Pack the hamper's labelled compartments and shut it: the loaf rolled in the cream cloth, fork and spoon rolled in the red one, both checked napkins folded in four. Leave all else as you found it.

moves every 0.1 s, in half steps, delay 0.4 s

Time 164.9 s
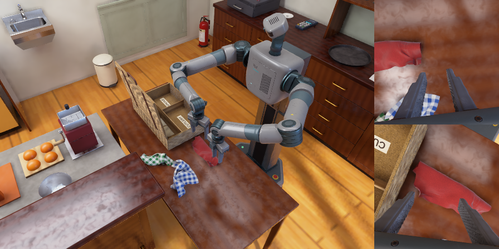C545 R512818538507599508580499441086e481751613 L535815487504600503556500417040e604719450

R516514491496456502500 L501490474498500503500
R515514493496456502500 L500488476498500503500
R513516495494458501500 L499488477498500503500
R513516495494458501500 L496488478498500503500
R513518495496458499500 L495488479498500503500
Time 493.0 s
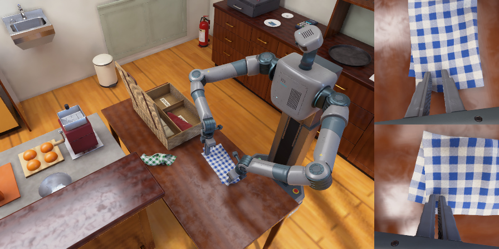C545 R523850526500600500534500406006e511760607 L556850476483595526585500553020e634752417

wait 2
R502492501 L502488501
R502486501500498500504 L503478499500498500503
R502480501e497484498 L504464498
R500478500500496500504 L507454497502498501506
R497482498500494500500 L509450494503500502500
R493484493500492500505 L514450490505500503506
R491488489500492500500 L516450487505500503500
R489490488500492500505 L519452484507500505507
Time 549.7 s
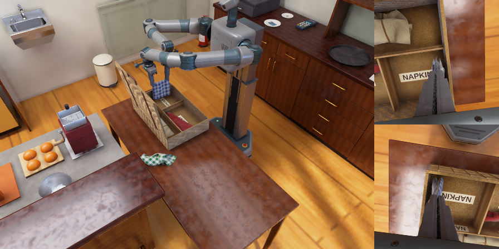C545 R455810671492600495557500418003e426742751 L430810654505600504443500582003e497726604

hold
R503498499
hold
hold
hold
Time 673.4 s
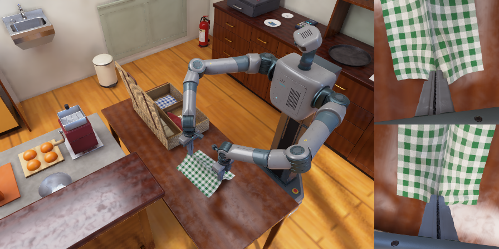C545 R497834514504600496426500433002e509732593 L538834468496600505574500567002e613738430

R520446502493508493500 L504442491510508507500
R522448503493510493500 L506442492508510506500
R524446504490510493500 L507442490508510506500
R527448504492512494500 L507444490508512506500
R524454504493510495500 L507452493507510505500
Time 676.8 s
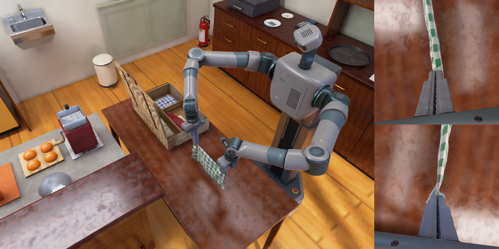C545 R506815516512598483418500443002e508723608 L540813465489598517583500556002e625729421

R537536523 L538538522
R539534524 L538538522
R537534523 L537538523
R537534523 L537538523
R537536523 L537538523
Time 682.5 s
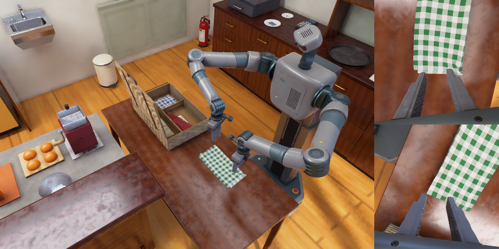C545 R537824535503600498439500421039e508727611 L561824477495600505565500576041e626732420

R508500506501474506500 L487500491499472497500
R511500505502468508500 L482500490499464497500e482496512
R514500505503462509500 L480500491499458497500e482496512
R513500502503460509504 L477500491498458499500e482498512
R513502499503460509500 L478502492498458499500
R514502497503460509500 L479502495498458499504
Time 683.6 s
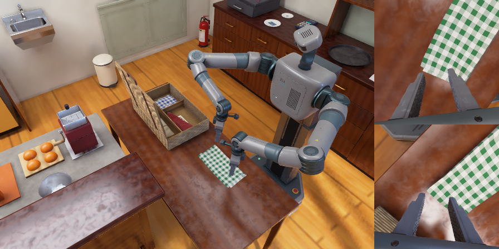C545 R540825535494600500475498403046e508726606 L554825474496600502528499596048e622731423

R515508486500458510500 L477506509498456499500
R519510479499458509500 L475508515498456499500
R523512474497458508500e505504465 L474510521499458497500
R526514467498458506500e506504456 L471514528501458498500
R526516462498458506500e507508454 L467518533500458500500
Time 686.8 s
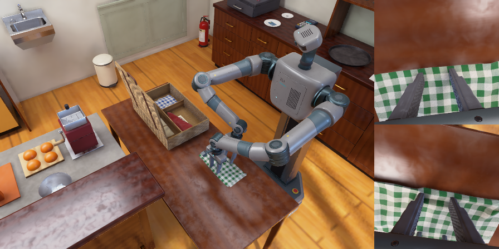C545 R555848511482597487560500420049e515740571 L533849495501600500441500581049e597750448

R502502501 L502502501
R500504500 L502506501
R500506500 L502508501
R501506498 L502510501
R501508498 L503510499
R501508498
R500508500
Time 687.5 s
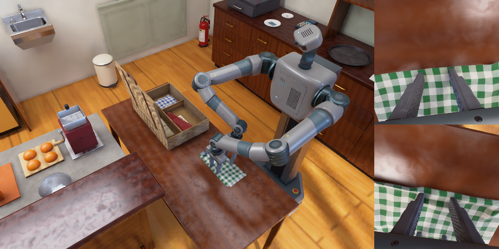C545 R555849511482597487560500420049e515741571 L533850495500600500441500581049e597750448

L502508501
hold
R500506500500500500495 L503508502500500500495
hold
L503506499
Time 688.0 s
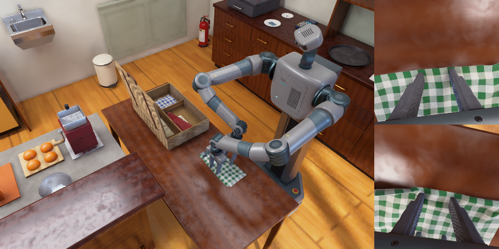C545 R555850511482597487560500420049e515742571 L533851495500600500441500581049e597751449

hold
R499506502499500502494 L503506499500500500494
hold
R501504503500500500497 L503508499500500500497
hold
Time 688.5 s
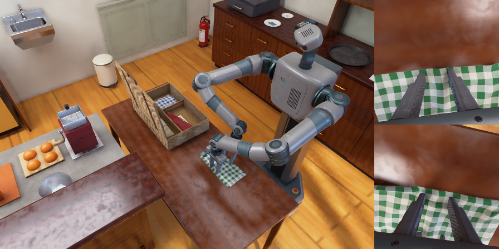C545 R555850511482597486560500420044e515742571 L533851495500600500441500581045e597751449

R500506500500500500496 L503506499500500500496
hold
R500506500500500500494 L504508501500498500494
hold
R502506501500500500497 L504506501500500500497
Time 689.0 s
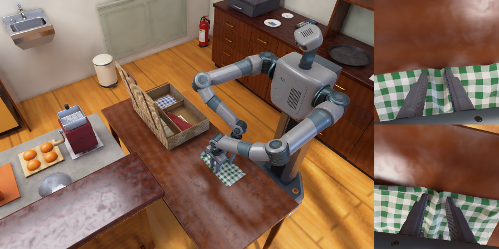C545 R555850511482597486560500420032e515742572 L533851495500600500441500581032e597751449

hold
R502506501500500500496 L503508499500500500496
hold
R502506501500502500494 L503508499500500500494
hold
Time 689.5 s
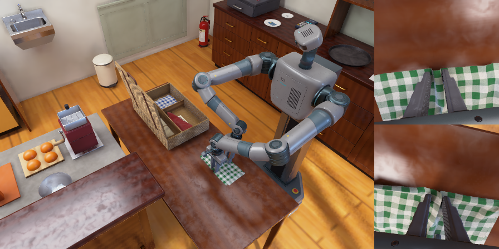C545 R554850511482597486560500420023e515742571 L533851495500600500441500580023e597751449

R502506501500500500497 L503506499500500500497
hold
R502508501500500500497 L503508499500500500495
L503508499500500500504
R502506501 L503508499500500500490
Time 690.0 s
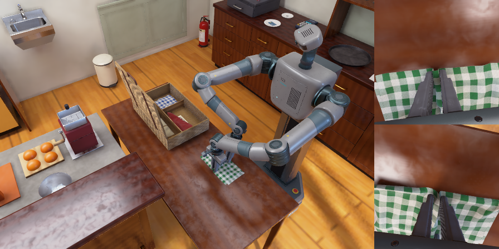C545 R554850511482597486560500420012e515742571 L533851495500600500441500580014e597751449

L503506499500500500494
L503508499500500500495
L503508499500500500494
R502508501 L503506499500500500494
hold
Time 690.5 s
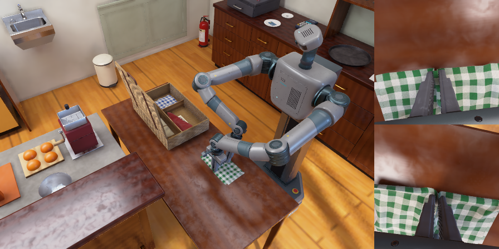C545 R554850511482597486560500420008e515742571 L533851495500600500441500580012e597751449

L503508499
R502506501
hold
hold
R502508501
hold
hold
R502506501 L503506499
hold
L503508499
R502508501
hold
hold
R502506501
hold
hold
R502508501
L503506499
hold
R502506501 L503508499
hold
hold
R502508501
hold
hold
hold
hold
R502506501
hold
hold
R502508501 L503506499
hold
L503508499
hold
R502506501
hold
hold
R502508501
L503506499
hold
L503508499
R502506501
hold
R502508501
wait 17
R500500500
hold
R500500500500500500495
hold
R502498501
hold
hold
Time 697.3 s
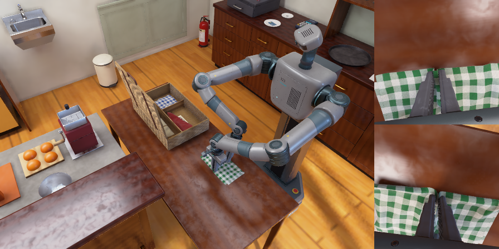C545 R554850511482597487560500420007e515742572 L533851495500600500441500581011e597751448

hold
hold
R502500501500500500510
R502500501500500500507
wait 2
R501500498500500500497
hold
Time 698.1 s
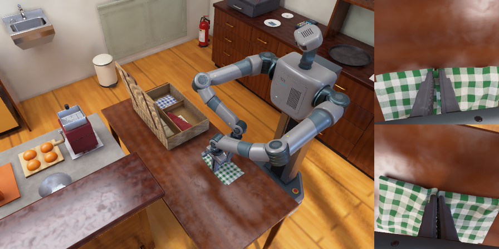C545 R554850511482597486560500420013e515742572 L533851495500600500441500581011e597751448

R503500499500500500495
hold
hold
hold
hold
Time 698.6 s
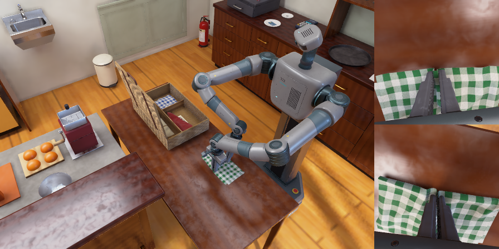C545 R554850511482597486560500420004e515742572 L533851495500600500441500581011e597751448

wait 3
L503500499
R503498502 L503494499
R503492502 L502484501
R503484502 L502472501
R502476501 L503466502
R502472501501500498500 L504464501
R502470501 L503464502501498498500
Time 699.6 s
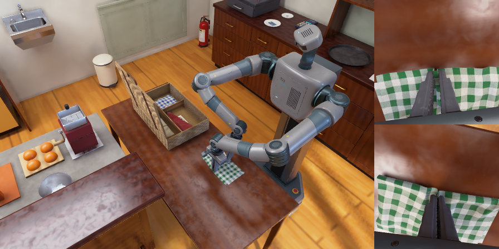C545 R554850511482597486560500420003e515742572 L533850495500600500441500581011e597751448

R502468501 L502464501
R503468502504500498500 L502466504502500497500
R502466504 L502466504
R502466504 L503466507502502497500
R503468507501502498500e499472504 L501468506
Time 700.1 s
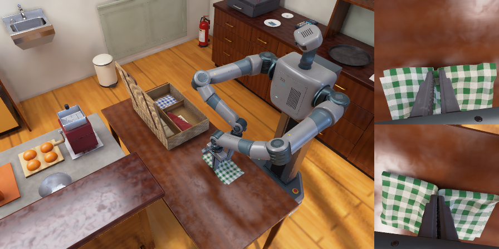C545 R554845511483598487560500420003e514739573 L534844495500600501440500580011e598747447

R501472506 L502474504
R501478503501500498500 L502480504501500498500
hold
hold
R502496501
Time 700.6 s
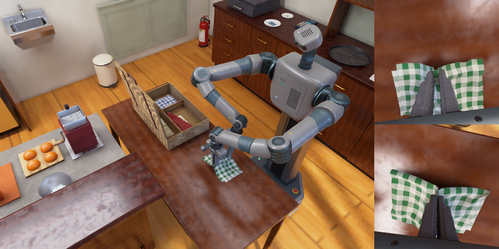C545 R555838512484598488559500420003e514733574 L533837496502600502441500581011e597743447

hold
hold
hold
R503488502 L503488502
R503476502 L502476504
R503458507501502498500 L501460506501500498500
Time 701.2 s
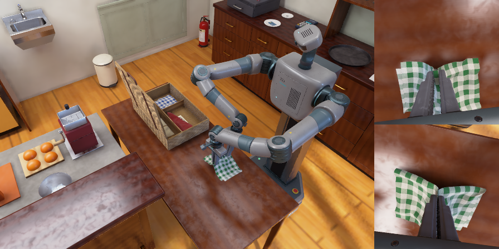C545 R554836512485598489560500420003e514731574 L533835496503600502441500581011e597742447

R503448509 L502450508
R501440513 L501444513502500497500
R500438514501500498500 L499442516
R500438517e499452526 L499440519502500497500
R499440519502502497500e499452526 L499442519
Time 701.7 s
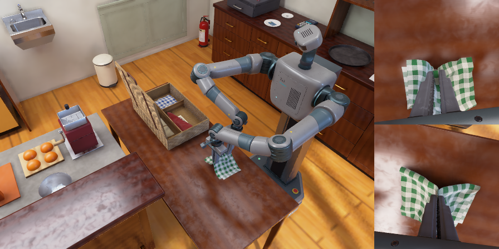C545 R554831512485598489559500419003e513728575 L533831497503600503441500581011e597740447

R500440522 L497442522502502497500
R499442523 L496442524
R497446529 L496446531
R496448534503500499500 L495448535501502498500
R494448537503502499500 L493448539
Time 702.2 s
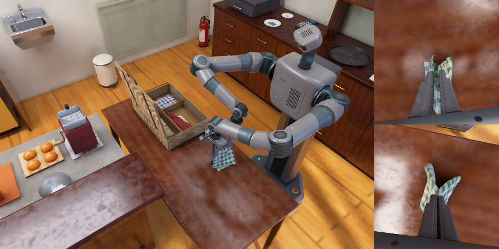C545 R554819516486599490559500419003e513719580 L533819500505600504441500581011e596734448

R493450539 L492452540502500497500
R492452540501502498500 L490452539
R490454539 L490452539501500498500
R488454538502500497500 L488452538501502498500
R488452535e505472552 L487450537
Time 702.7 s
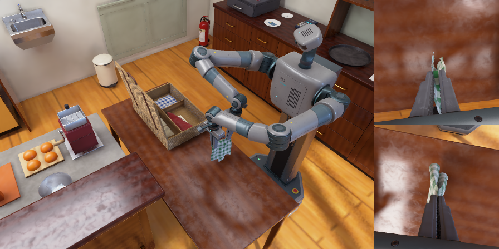C545 R553807522487599491558500419003e512710589 L531808507507600505442500582011e594727452

R487450533503502499500e506468551 L486448534
R484448530e507468553 L484448530
R485446529 L485448529
R483446527 L483446527500502500500
R483448527 L484446530
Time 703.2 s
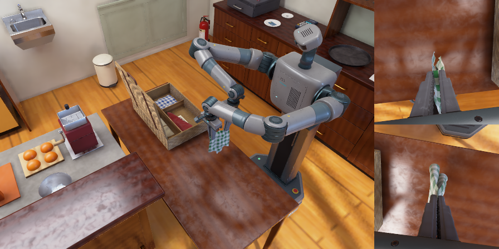C545 R550797531489599492558500418003e512704601 L528798515508599506442500582011e590722459

R485450526 L485448529
R487456523500502500500 L487456523
R491466516 L491466516
R497478508 L497480508
R501490503
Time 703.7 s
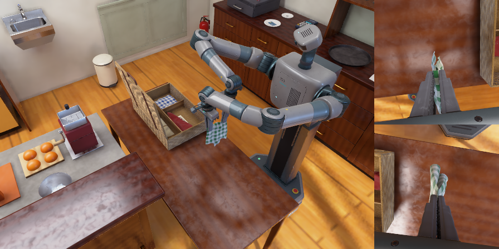C545 R546786537488599492557500418003e514697613 L524787522509599506443500582011e587717467

L503496499
hold
hold
hold
hold
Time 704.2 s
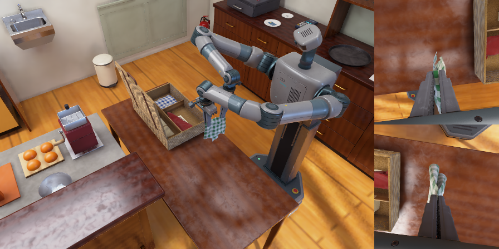C545 R544781540489599492556500417003e516695619 L522781524509599506443500582011e586714471

hold
R505498496 L505498496
hold
hold
hold
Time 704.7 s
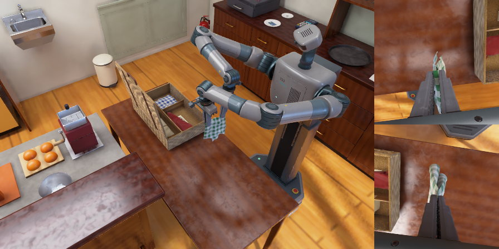C545 R544781540489599492556500417003e516695619 L522781525509599506443500582011e586714471

hold
hold
B500497500
B500491500
B500484500
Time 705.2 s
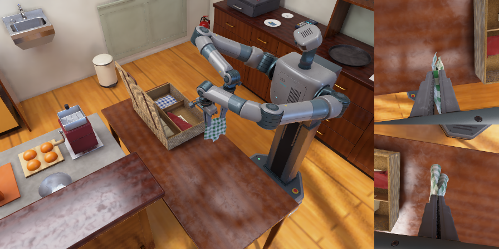C545 R544781539489599492556500417003e516695618 L522781524509599506443500582011e586714471

B500478500
B500472500
B500466500
B499460500
B499455500
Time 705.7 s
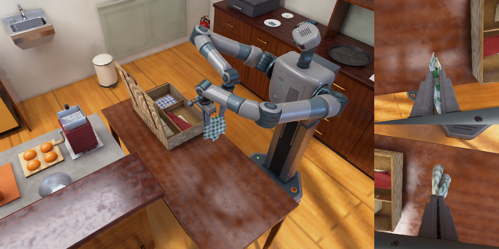C545 R542781543488599493556500417003e514695622 L519781527509599506443500582011e584714474

B500451500
B500447500
B499443499
B499440499
B500438500
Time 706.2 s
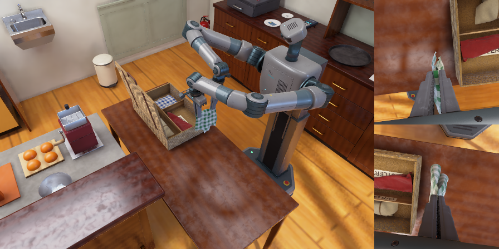C545 R530781561488599492556500417003e503695638 L508781545509599506443500582011e573714490

B500436500
B499434500
B499433500
B500433500
B500434500
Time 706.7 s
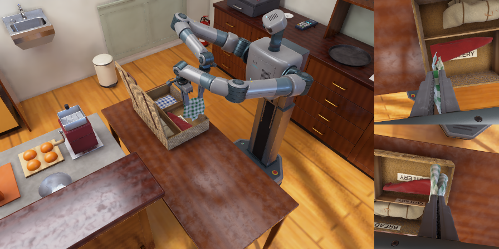C545 R511781588489599492556500417003e485695664 L489781573509599506443500582011e555714517

B499436500
B499438499
B500440499
B500443500
B500446500
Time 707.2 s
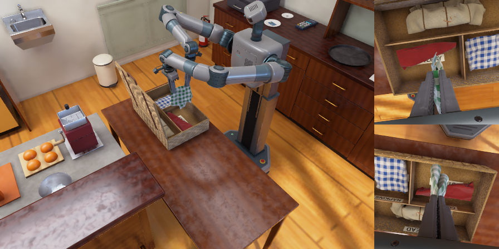C545 R490781618489599492556500417003e464695694 L468782603509599505443500582011e534714547

B500450500
B500455500
B499461500
L507496497502500501500 B499466500
B500472500
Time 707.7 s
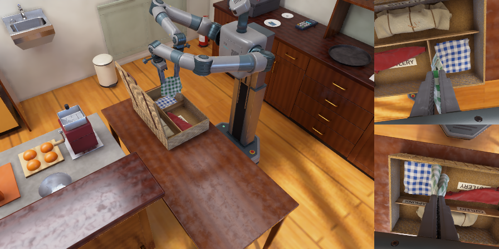C545 R473781644489599492556500417003e446695721 L451781629509599506444500583011e516714573

B500478500
B500484500
B500490500
hold
hold
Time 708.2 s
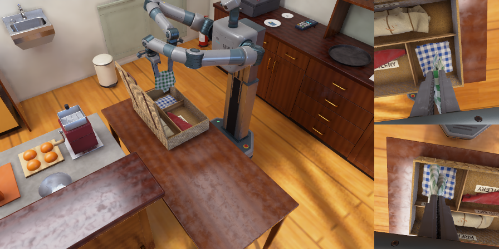C545 R462781660489599492556500417003e435695738 L440781645509599506444500583011e505714590

hold
L503498499
hold
hold
hold
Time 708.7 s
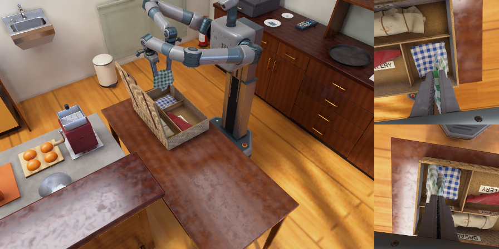C545 R460781663489599492556500417003e432695742 L438781648509599506444500583011e502714594

hold
hold
hold
hold
hold
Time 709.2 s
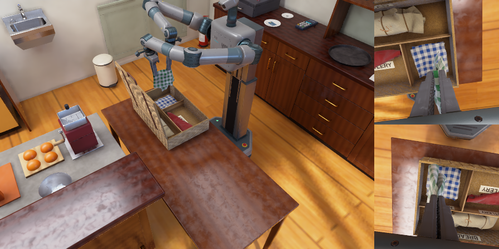C545 R460781663489599492556500417003e432695742 L438781648509599506444500583011e502714594

hold
hold
hold
hold
hold
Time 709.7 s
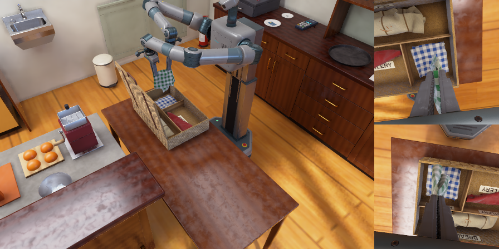C545 R460781663489599492556500417003e432695742 L438781648509599506444500583011e502714594

hold
hold
hold
hold
hold
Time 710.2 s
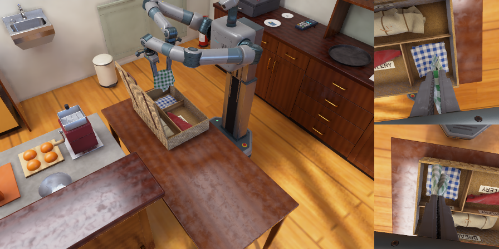C545 R460781663489599492556500417003e432695742 L438781648509599506444500583011e502714594

hold
hold
hold
hold
hold
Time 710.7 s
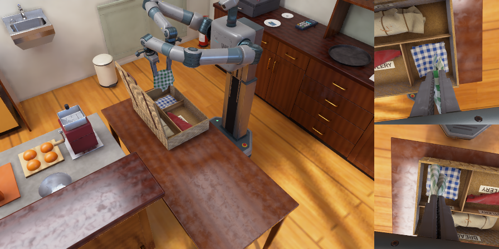C545 R460781663489599492556500417003e432695742 L438781648509599506444500583011e502714594

hold
hold
hold
hold
hold
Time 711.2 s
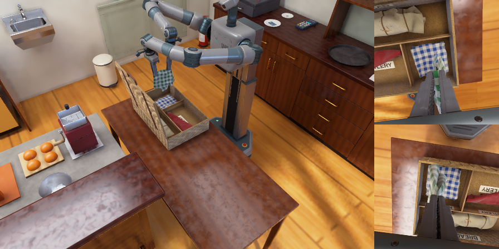C545 R460781663489599492556500417003e432695742 L438781648509599506444500583011e502714594

hold
hold
hold
R496506502499500502500 L499506502499500502500
R491514503 L492514504498500503500
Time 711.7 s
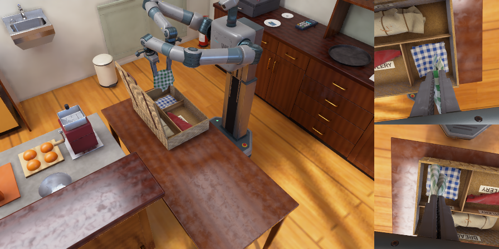C545 R460781663489599492556500417003e432695742 L438781648509599506444500583011e502714594

R484526506497500505500 L484526506495500507500
R480536508497500505500 L479534510494500508500
R480542511495498507500 L479540510494500508500
R484544513497498508500 L482544512494500508500
R488546514 L489546512
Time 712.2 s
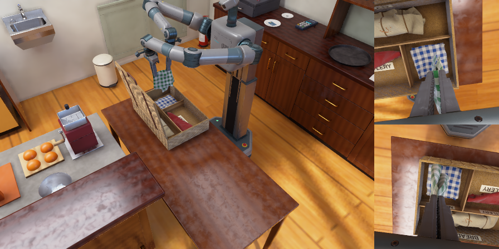C545 R459783663488599492556500417003e432696743 L437783648508600505444500583011e502714595

R491546513498500503500 L491546513498498506500
R495548511 L495548511
R496548509498500503500e491532506 L495550511
R498550511e492532502 L497550508
R499550509e491532499 L498550506
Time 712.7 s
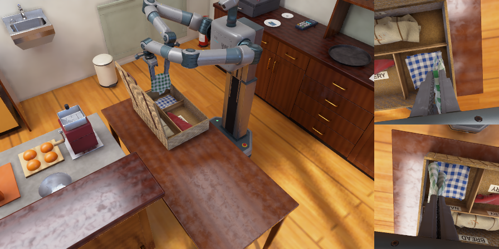C545 R455792666484598489557500418003e430702746 L433792651503600501444500583011e499718599

R501550506 L499550504499500502500
R501548503 L502548504
R502542501 L502540504
R502530501 L502530501
R503518499 L503516499
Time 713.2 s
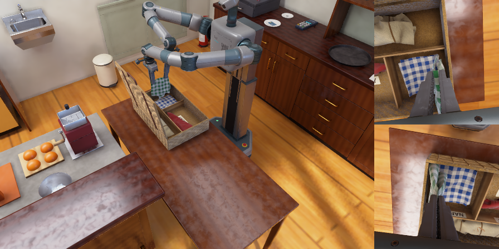C545 R453803668483598488557500418003e428710747 L431804653502600501443500582011e498725600

hold
hold
hold
hold
hold
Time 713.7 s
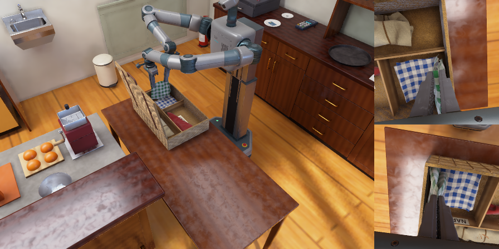C545 R453811668483598488557500418003e426715746 L431811653501600501443500582011e497729601

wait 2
R503500499 L503500499
R503504499 L504504498
R503508499 L504510498
R504510498 L504512498
R507512497 L505512496
R508512496 L506510495
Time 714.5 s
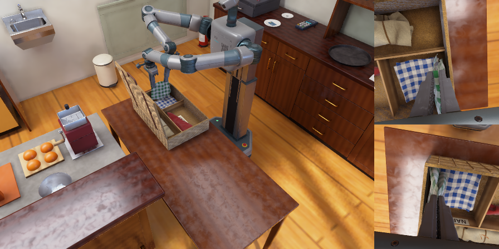C545 R453811668483598488557500418003e426716745 L431811653501600501443500582011e497730601

R506512495 L508510496
R506510495 L509510494
R507510493 L507510493
R508508491 L508508491
R508508491 L508508491
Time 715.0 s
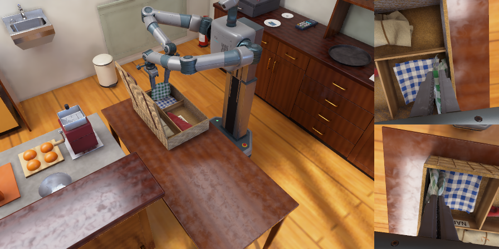C545 R453813668483598488557500418003e426718744 L431814653501600501443500582011e497731601

R510506490 L510508490
R510506490 L510508490
R510506490 L511506491
R508508491 L510506492
R510508492e500500483 L508506491
